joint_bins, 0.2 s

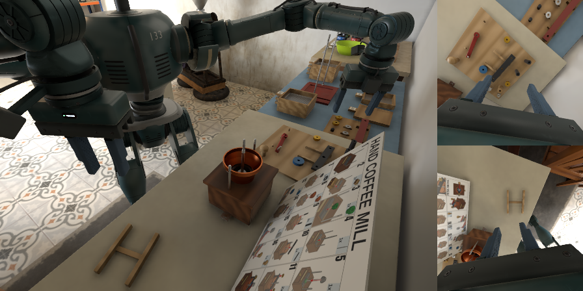R joints 108 27 -89 83 -75 102 87, 496 -118 273, 0 -1 -100, -50 -86 1, 40. L joints 125 64 -127 73 102 -95 -33, 460 511 204, -9 5 -99, 60 80 -1, 76. Torso joints 356. Base. Camera 804 -62 512, -72 32 -62, 42 91 -2

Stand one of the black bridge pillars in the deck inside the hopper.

128 128 128 128 128 128 128 92 102 137 144 107 124 144 133 166 127 128 128 128
